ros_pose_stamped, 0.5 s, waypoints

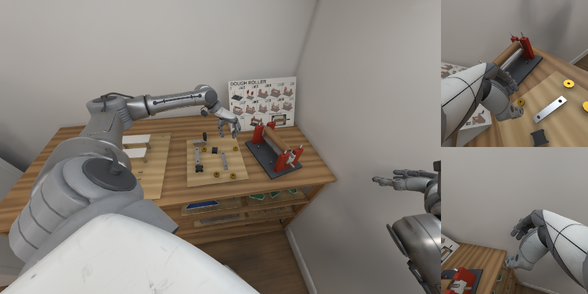R 587 -186 308, 50 50 -70, 70 -71 -1, 50, tips 13 18 134, 25 84 135, 6 84 136, -11 84 132. L 618 365 142, -8 -7 -99, -60 80 0, 38, tips 14 -24 134, 25 -77 135, 7 -78 135, -11 -79 132. Base. Head 36 47. Camera 119 48 690, 55 40 -73, 59 -81 0
right_pose: {position: {x: 0.5870, y: -0.1858, z: 0.3079}, orientation: {x: -0.854, y: -0.350, z: -0.354, w: 0.150}}
right_gripper: {position: 0.0497}
right_thumb: {thumb_x: 0.0132, thumb_y: 0.0179, thumb_z: 0.1338}
right_index: {index_x: 0.0251, index_y: 0.0837, index_z: 0.1355}
right_middle: {middle_x: 0.0064, middle_y: 0.0839, middle_z: 0.1356}
right_ring: {ring_x: -0.0111, ring_y: 0.0844, ring_z: 0.1316}
left_pose: {position: {x: 0.6181, y: 0.3654, z: 0.1417}, orientation: {x: 0.314, y: -0.948, z: 0.019, w: 0.050}}
left_gripper: {position: 0.0378}
left_thumb: {thumb_x: 0.0141, thumb_y: -0.0236, thumb_z: 0.1342}
left_index: {index_x: 0.0246, index_y: -0.0773, index_z: 0.1351}
left_middle: {middle_x: 0.0069, middle_y: -0.0778, middle_z: 0.1351}
left_ring: {ring_x: -0.0111, ring_y: -0.0785, ring_z: 0.1317}
base: {forward: 0.0000, left: 0.0000, turn_left: 0.000}
head: {pan: 0.630, tilt: 0.819}

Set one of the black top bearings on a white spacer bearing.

right_pose: {position: {x: 0.5873, y: -0.1858, z: 0.3078}, orientation: {x: -0.854, y: -0.350, z: -0.354, w: 0.149}}
right_gripper: {position: 0.0495}
right_thumb: {thumb_x: 0.0134, thumb_y: 0.0178, thumb_z: 0.1338}
right_index: {index_x: 0.0253, index_y: 0.0832, index_z: 0.1355}
right_middle: {middle_x: 0.0064, middle_y: 0.0840, middle_z: 0.1356}
right_ring: {ring_x: -0.0112, ring_y: 0.0843, ring_z: 0.1316}
left_pose: {position: {x: 0.5803, y: 0.4254, z: 0.0808}, orientation: {x: 0.277, y: -0.958, z: 0.019, w: 0.068}}
left_gripper: {position: 0.0374}
left_thumb: {thumb_x: 0.0139, thumb_y: -0.0233, thumb_z: 0.1341}
left_index: {index_x: 0.0248, index_y: -0.0775, index_z: 0.1349}
left_middle: {middle_x: 0.0064, middle_y: -0.0772, middle_z: 0.1347}
left_ring: {ring_x: -0.0113, ring_y: -0.0790, ring_z: 0.1317}
head: {pan: 0.628, tilt: 0.819}
